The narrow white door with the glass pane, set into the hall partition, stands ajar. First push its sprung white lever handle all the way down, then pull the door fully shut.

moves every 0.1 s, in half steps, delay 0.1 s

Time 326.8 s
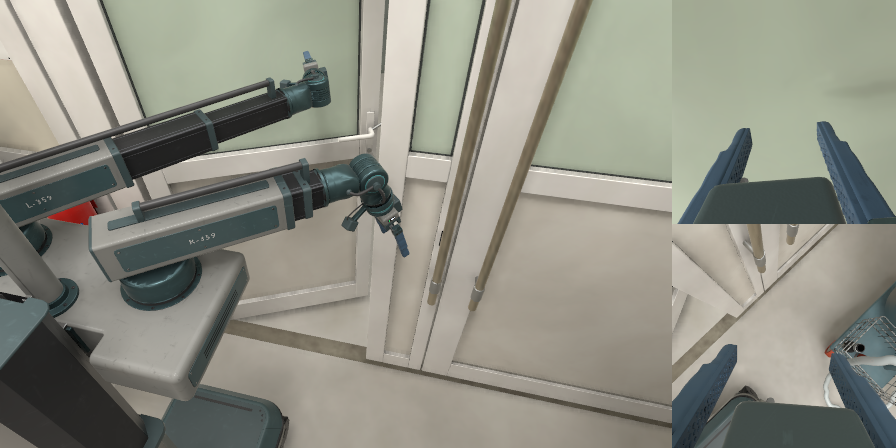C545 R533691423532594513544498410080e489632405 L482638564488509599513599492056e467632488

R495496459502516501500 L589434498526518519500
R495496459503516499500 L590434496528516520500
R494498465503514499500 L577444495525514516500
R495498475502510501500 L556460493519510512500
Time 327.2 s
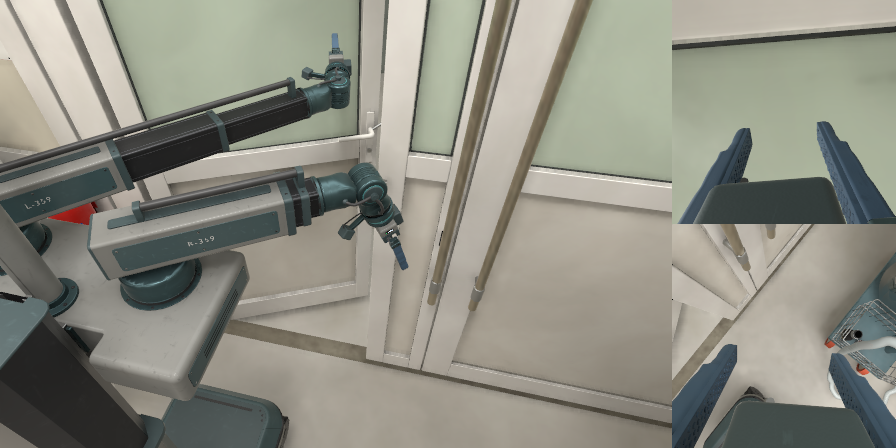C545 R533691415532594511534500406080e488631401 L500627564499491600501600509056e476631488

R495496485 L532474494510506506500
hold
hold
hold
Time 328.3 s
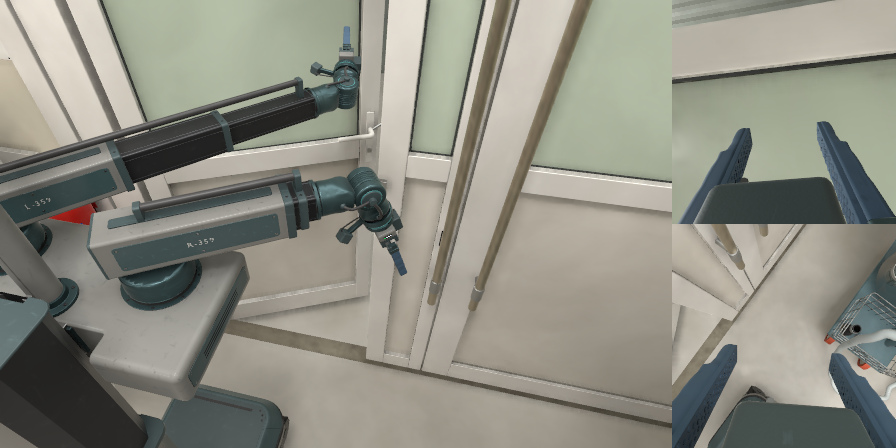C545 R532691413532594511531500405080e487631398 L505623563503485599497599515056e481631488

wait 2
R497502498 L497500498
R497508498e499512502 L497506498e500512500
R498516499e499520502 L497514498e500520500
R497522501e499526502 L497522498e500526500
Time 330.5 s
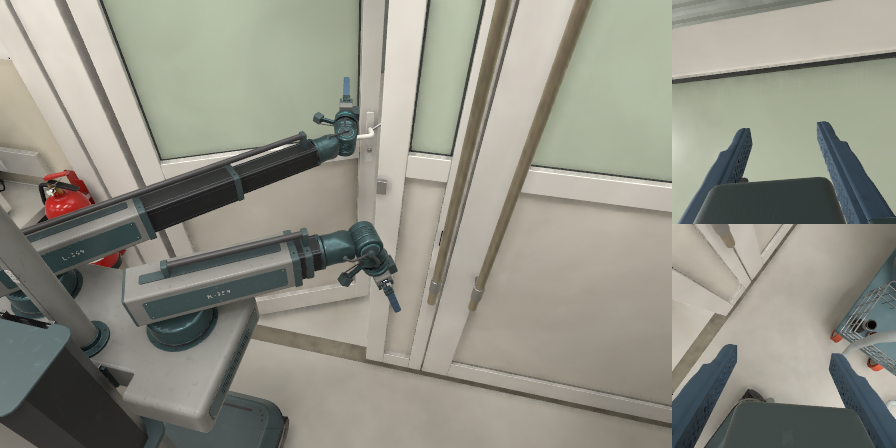C545 R532730413531595510531500405080e488672398 L505663563503487599497599514056e481672488

R498550499e500544500 L496544500e500544500
R498550499e502544501 L497546501e500544500
R498552499e502544501 L498546499e500544500
R497552498e500544500 L497546498e498544499
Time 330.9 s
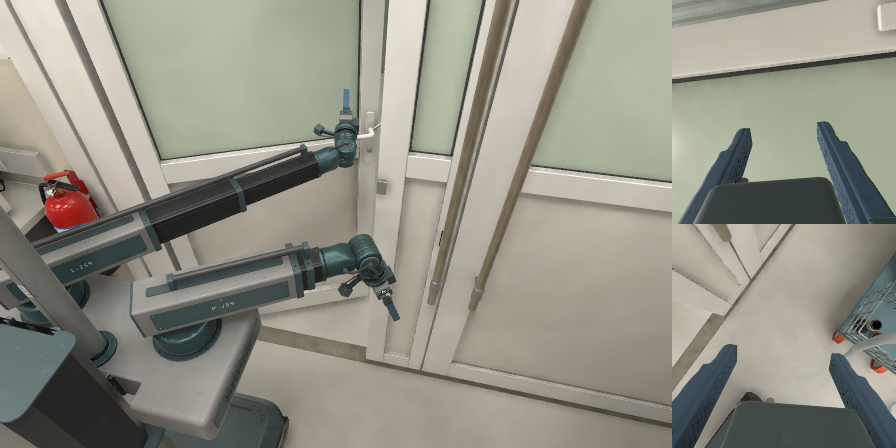C545 R532740413531595510531500405080e488682398 L505673563503486599497599514056e481682488

R497552498e499544502 L497546498e498544499
R497550501e499544502 L497546498e500544500
R497550501e499544502 L498544499e500544500
R498550499e500544500 L498544499e500544500
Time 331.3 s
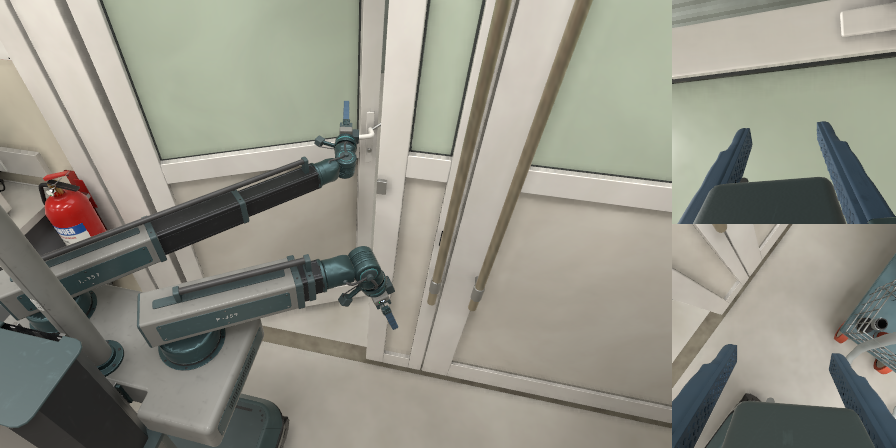C545 R532750413531595510531500405080e488692398 L505683563503487599497599513056e481692488

R498548499e500544500 L497542498e500544500
R498550499e500544500 L497544498e498544499
R497550498e500544500 L497546498e500544500
R498550499e500544500 L498546499e500544500
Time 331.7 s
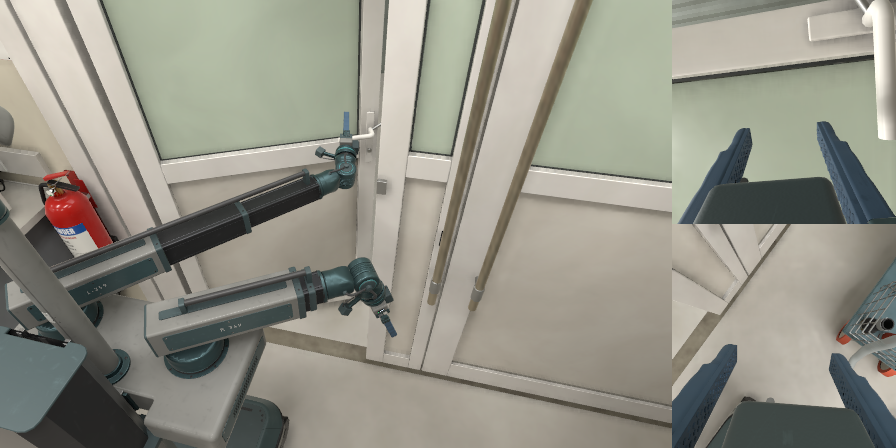C545 R532760413531595510531500405080e488702398 L505693563503486599497599514056e481702488

R498552499e502544501 L498546499e500544500
R498550499e502544501 L498544499e500544500
R498548499e498544499 L497542498e498544499
R498550499e500544500 L497544498e498544499
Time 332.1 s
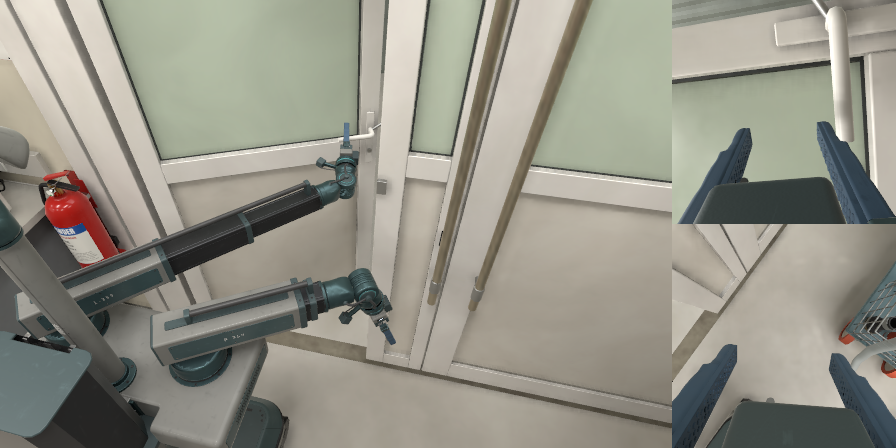C545 R532769413531595510531500405080e488709398 L505701563503486599497599514056e481709488

R498548499e500544500 L497544498e500544500
R498544499e496544500 L498538499e500544500
R497536498e492542497 L498530499e499542502
R498526499e494532498 L497524501e499532502
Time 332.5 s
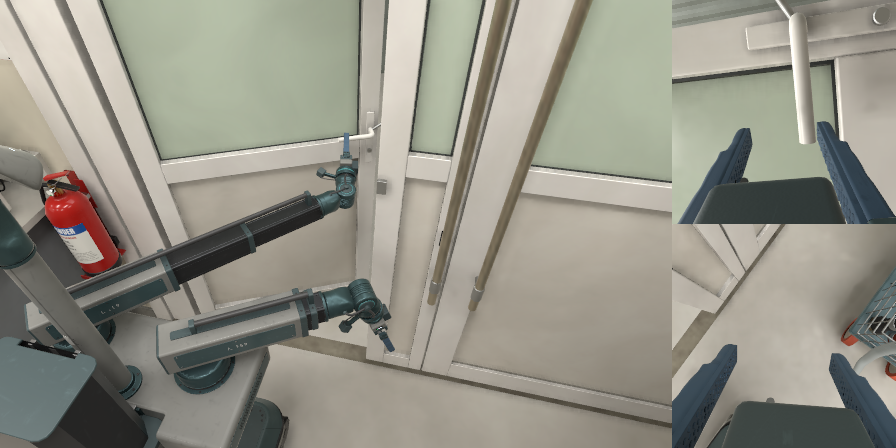C545 R532779413531594511531500405080e488719398 L505711563503486599497599515056e481719488

R498516499e497520501 L496516500e499520502
R498506499e499510502 L497508498e498510499
Re497504501
R498496499
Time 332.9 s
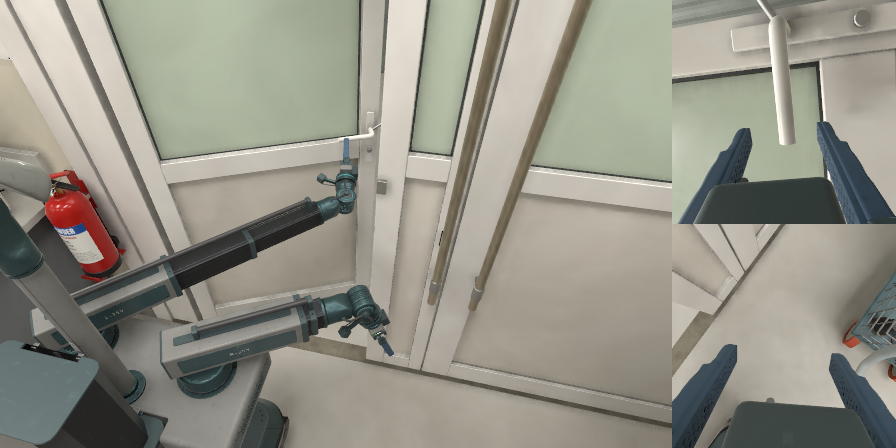C545 R532784413532594511531500405080e487724398 L505715563503485599497599515056e481724488

L498496499
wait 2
L500494526503502499500
L502490553
L504486571504502500500
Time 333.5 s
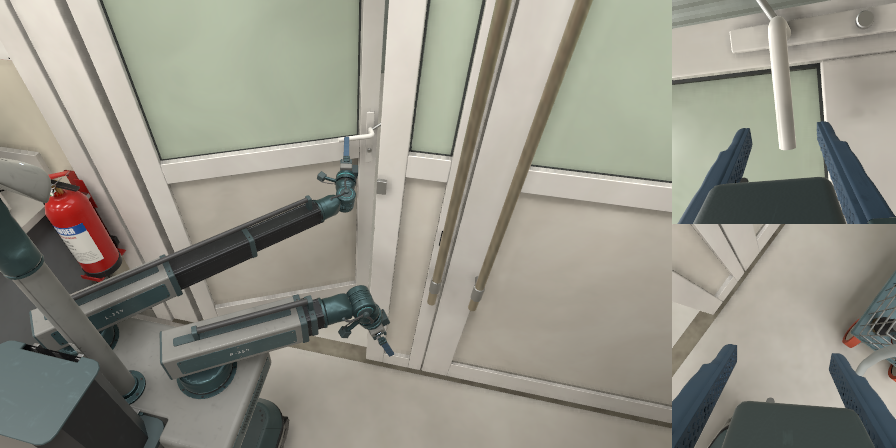C545 R532784412532594511531500405080e487724398 L505715567504484599497599516056e481724490

L505482574506500502500
L503484559506500502500
L499488535
L499492513
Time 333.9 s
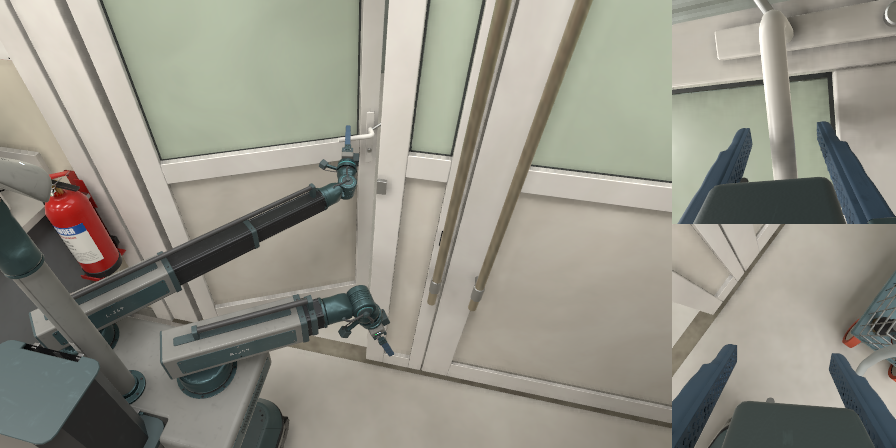C545 R532784413532594511531500405080e487724398 L507713581504480598496598520056e483724505

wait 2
L497496498500500500460
L497496498500500500460
L497496498500500500460
hold
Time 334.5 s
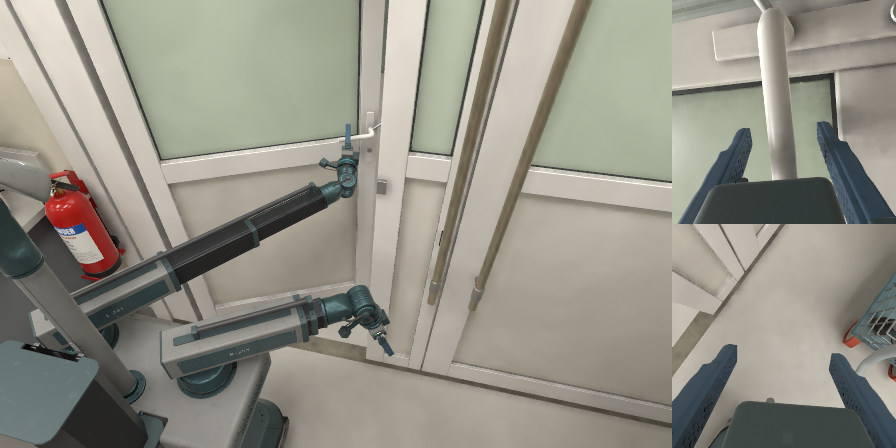C545 R532784413532594511531500405080e487724398 L507712582504480598496598520056e483724506

L498494499501500498460
L498494499501500498462
hold
hold
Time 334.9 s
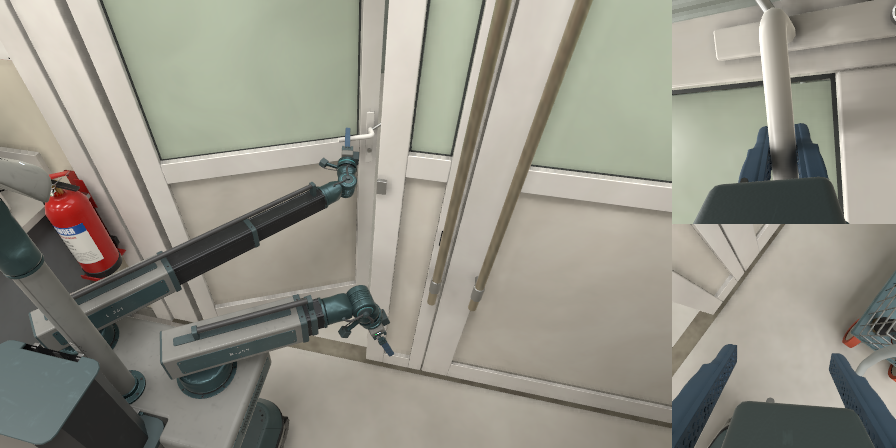C545 R532784413532594511531500405080e487724398 L507712582504480598496598520017e483724506

hold
hold
L497500498498500496500
L497508498494500487500
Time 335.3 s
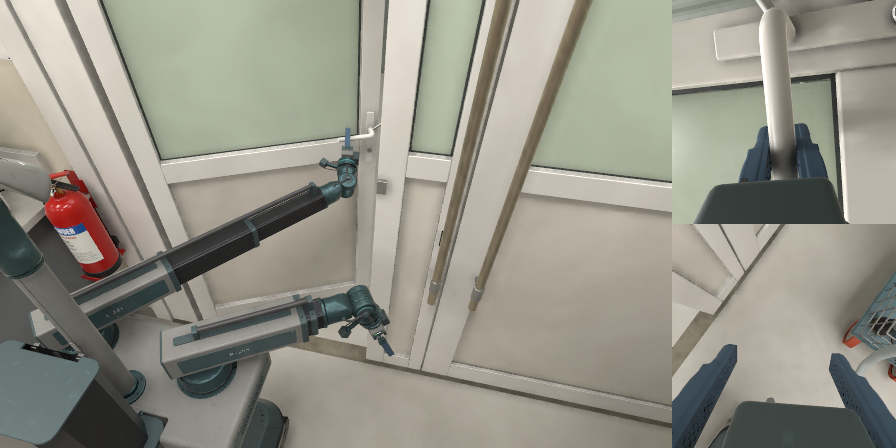C545 R532784413532594511531500405080e487724398 L507712582504480598497598520017e483724506

L496516500491500477500
L497524501488502471500
L500526500487502465500
L502528501486504463500
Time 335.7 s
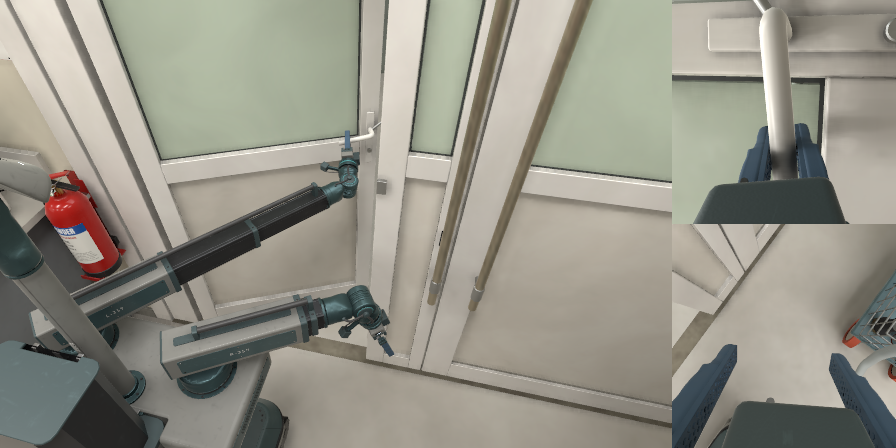C545 R532784412532594511531500405080e487724398 L507717582500487599516598513018e485724506

L504528500485506464500
L506526502487508465500
L508526503487508465500
L511524502488510464500
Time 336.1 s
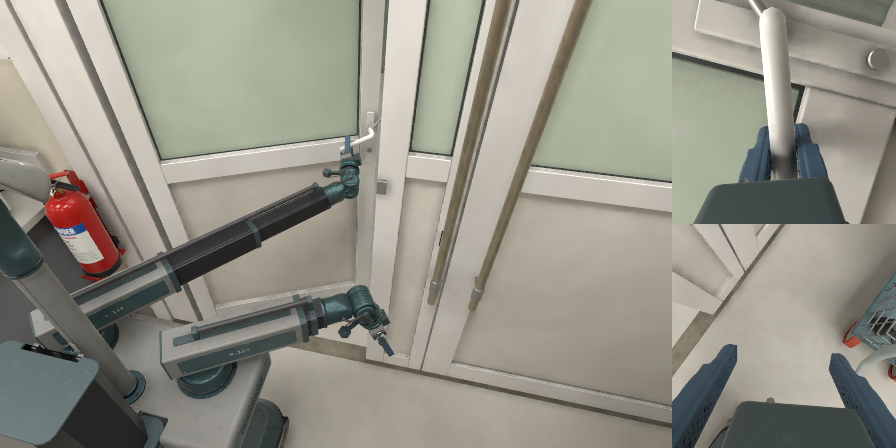C545 R532784412532594511531500405080e487724398 L508722583502496600536593504018e486724506

L512524503487510465500
L515522502487512465500
L515522502487514465500
L518520502487516465500
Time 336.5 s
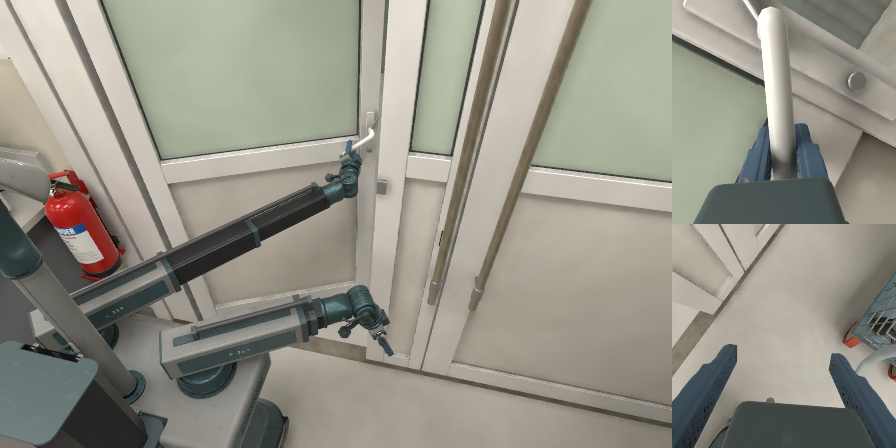C545 R532784412532594511531500405080e487724398 L511728583509505599559580490018e484724507

L518518502487514468500
L513512501490512475500
L510506495494510484500
L508506479496508491500
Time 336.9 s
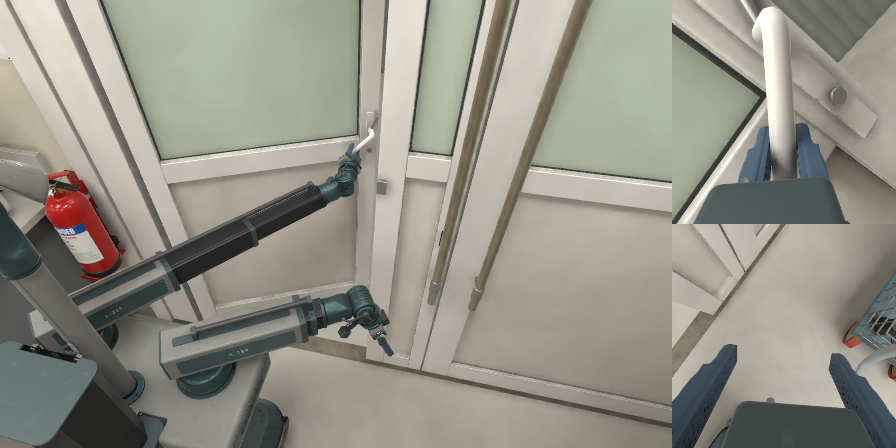C545 R531783412532594511531500405080e487724398 L514730583518510598569569480018e481724507

L507502459500506496500
L504500441503506499500
L501498425503506502500
L499496409503508502500
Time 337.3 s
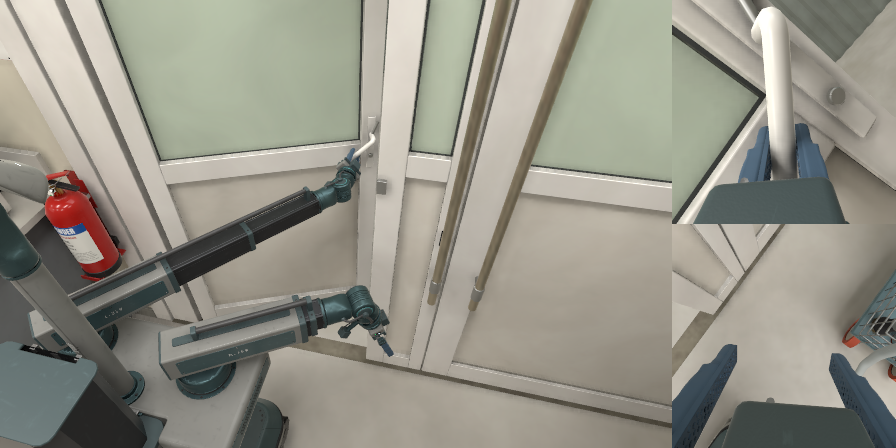C545 R532783412532594511531500405080e487724398 L514730571524509597566571477018e478724497

L497496401503508502500
L494496399502510501500
L493496400501512498500
L490496401501512498500
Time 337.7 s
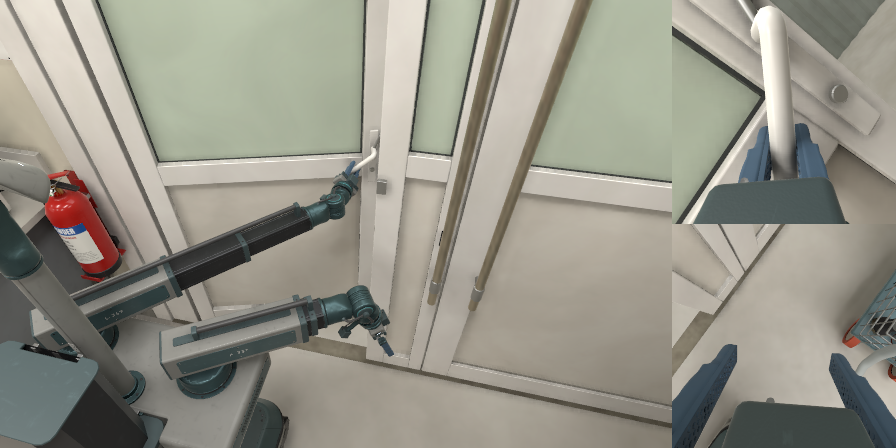C545 R532784412532594511531500405080e487724398 L513730550532509594563573472017e471724478

L487498401501512498500
L484498399499512497500
L481498400499512497500
L477498402499512497500
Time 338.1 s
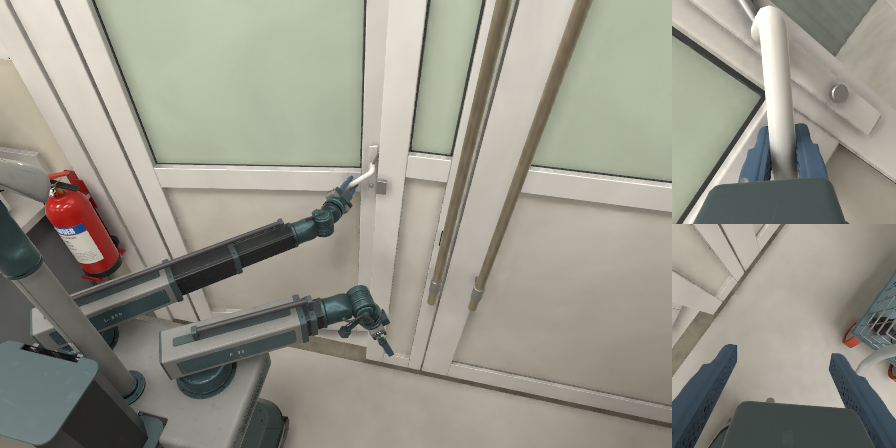C545 R532784412532594511531500405080e487724398 L511730531541509591560573466017e463724465

L476498404499512497500
L473498405499512497500
L472498413501512498500
L474498429501510498500
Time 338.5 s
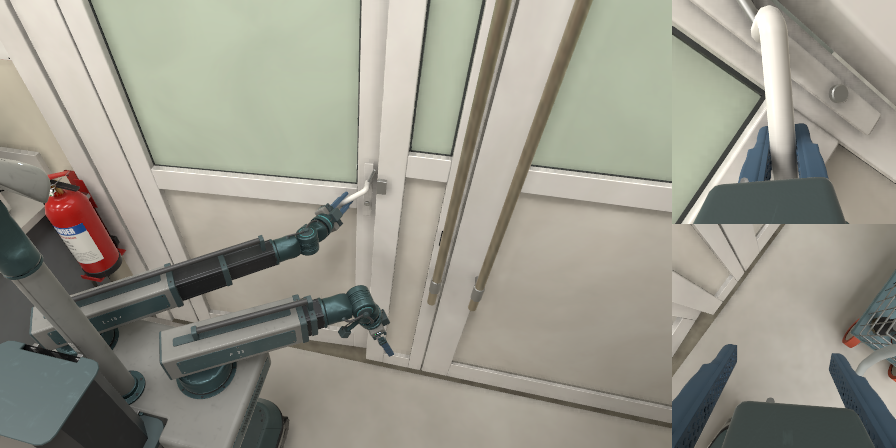C545 R532783412532594511531500405080e487724398 L505730508552509585555573459017e449724445

L480498449499506497500
L486498470499504497500
L490496486503500499500
L489492498508494505500
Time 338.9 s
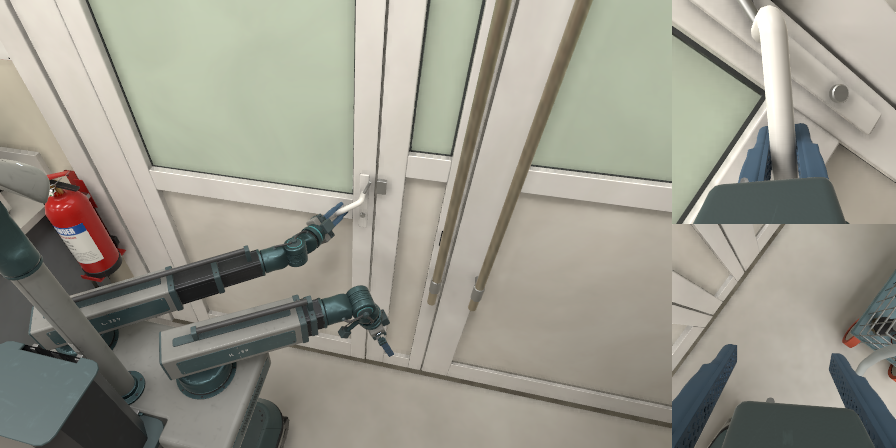C545 R532783412532594511531500405080e487724398 L502730500555509583553573457017e444724439

L484484499516490512500
L478478500521486518500
L477472502526486522500
L477468499530488524500
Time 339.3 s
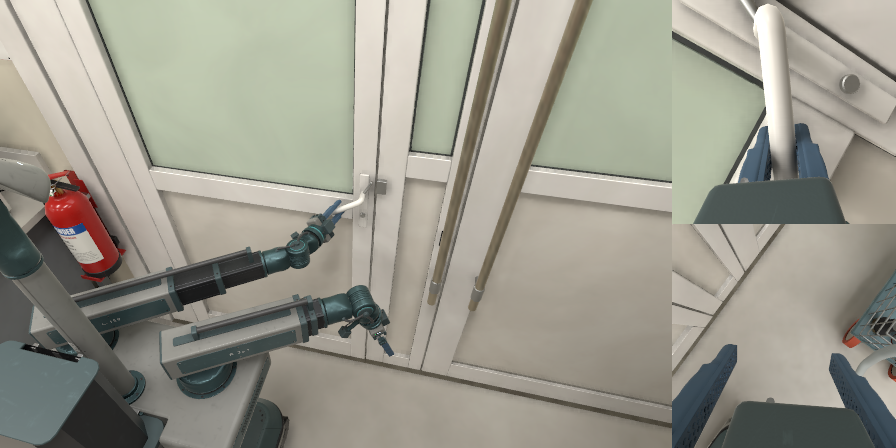C545 R532784412532594511531500405080e487724398 L500727501547504588546584472018e446724437

L478466500530490527500
L481464500530490527500
L484462499530492527500
L486462500532494528500
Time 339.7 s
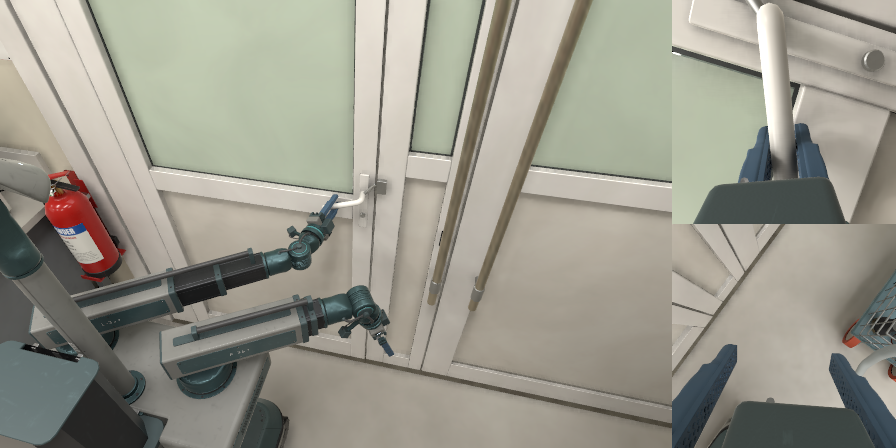C545 R532784412532594511531500405080e487724398 L497721501542494591531595492018e446724436

L488462500531494529500
L491462499531496529500
L494464498529498526500
L496470500523498520500
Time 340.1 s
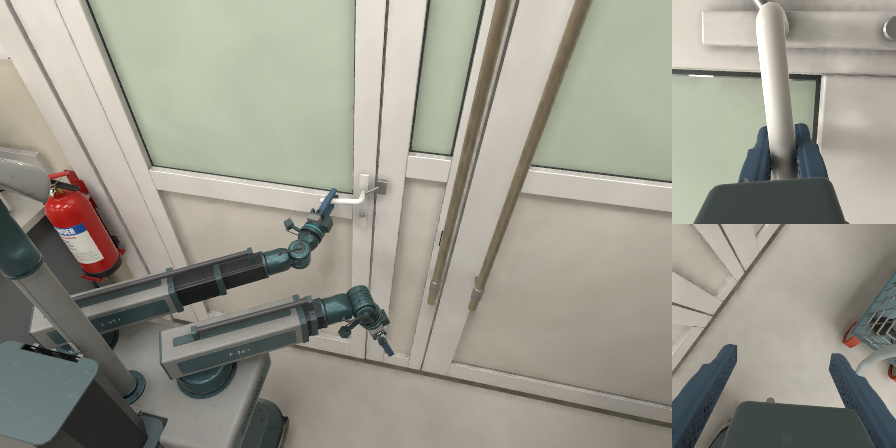C545 R532784412532594511531500405080e487724398 L496715502541485590512599511018e446724437

L497478498517500514500
hold
hold
hold
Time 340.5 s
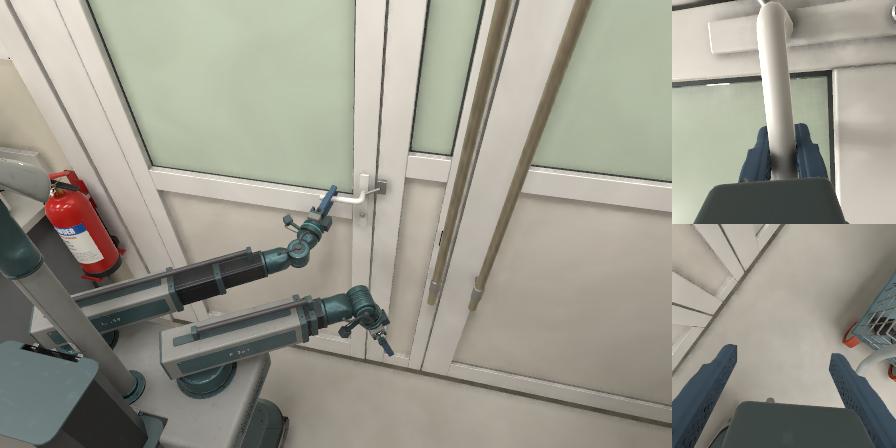C545 R532784412532594511531500405080e487724398 L496713502541481589507598517017e445724438

L497492498503500502526
hold
hold
hold
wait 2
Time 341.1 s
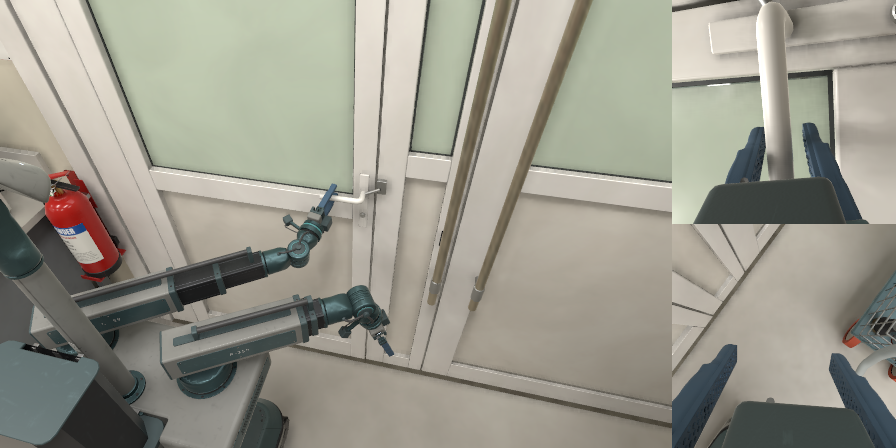C545 R532784412532594511531500405080e487724398 L496713502542481589507598518043e445724438

hold
L497496501
L492498490
L483504468499500502500
L472508444496500502536
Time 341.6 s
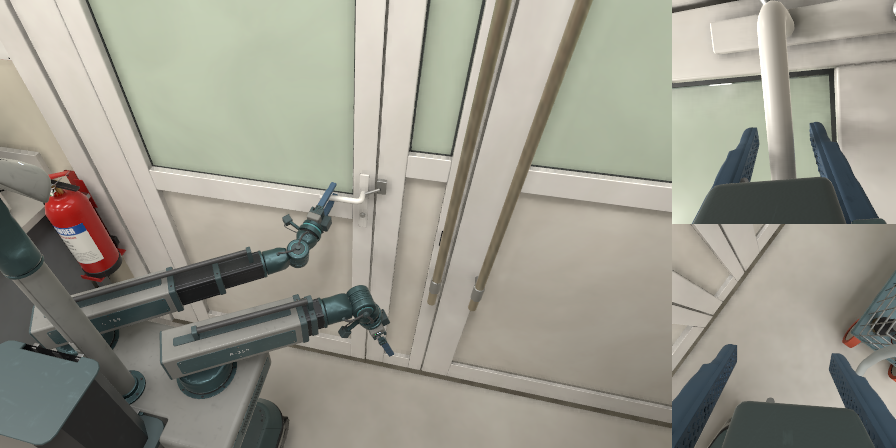C545 R532784413532594511531500405080e487724398 L495713501542481589506598518043e445724437

L463510429496498502500
L464510430496498502500
L472506444496500502500
L482504465
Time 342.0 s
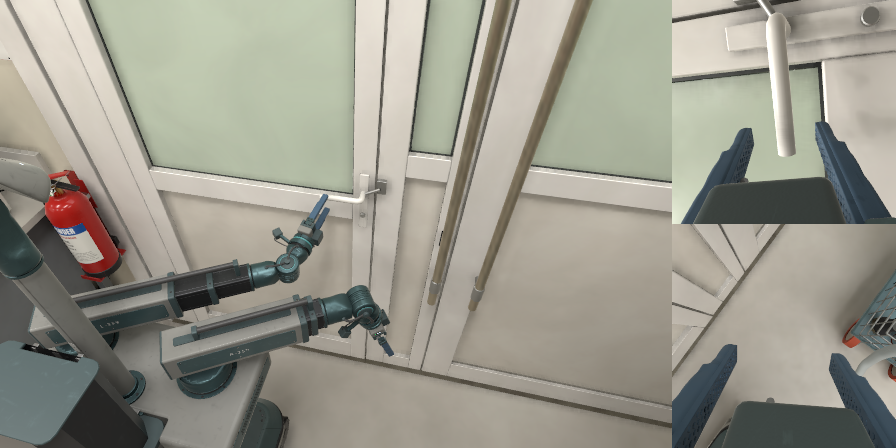C545 R532784412532594511531500405080e487724398 L488715486541485590504599515067e436724422

L493500486
hold
hold
hold
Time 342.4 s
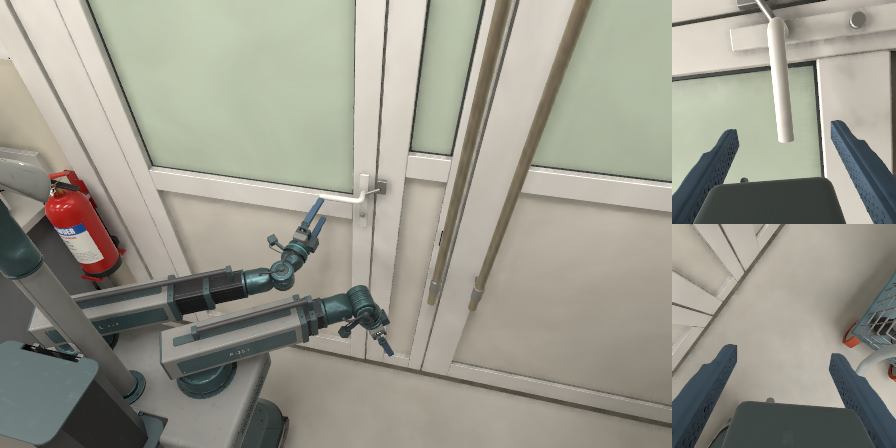C545 R532784412532594511531500405080e487724398 L487716483542486590503599514079e435724421

hold
hold
hold
hold
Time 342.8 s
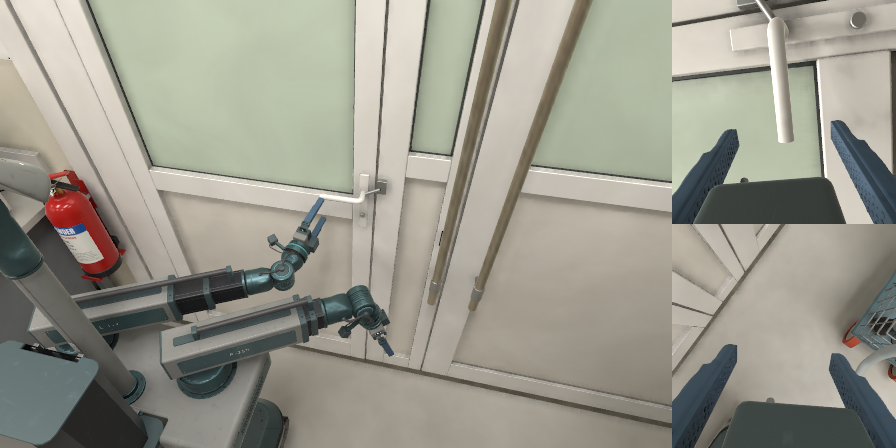C545 R532784412532594511531500405080e487724398 L487716483542486590503599514079e435724421

hold
hold
hold
hold
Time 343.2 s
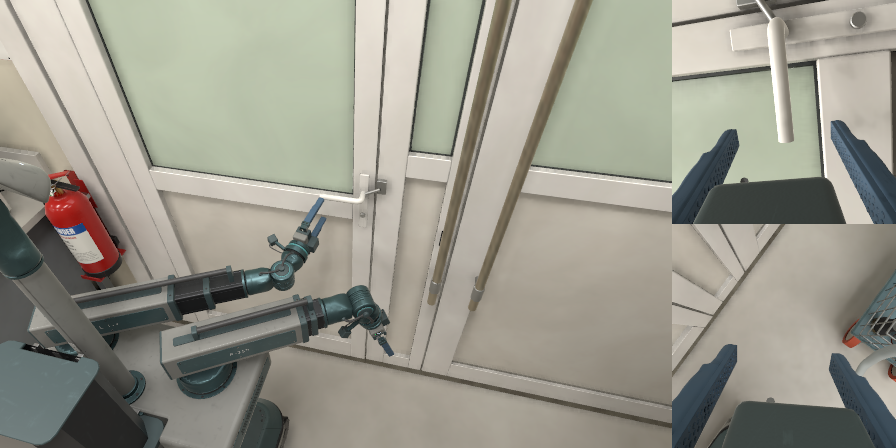C545 R532784412532594511531500405080e487724398 L487716483542486590503599514079e435724421

done
